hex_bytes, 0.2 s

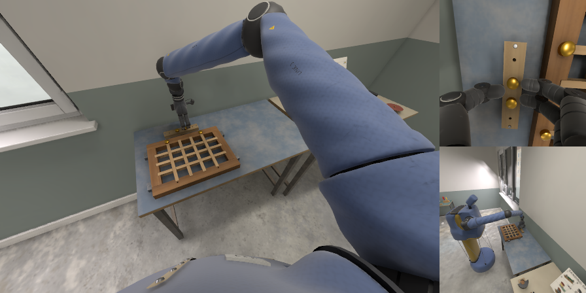R -224 589 725, -1 100 1, 40 1 -92, 25, tips 0 -25 159, 15 23 160, -15 23 160. Base. Head -5 47. Camera 644, 0 74 67, 100 0 0

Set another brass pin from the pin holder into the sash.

8147EF88C800800800D5D800800800800800800800800800800800800800800
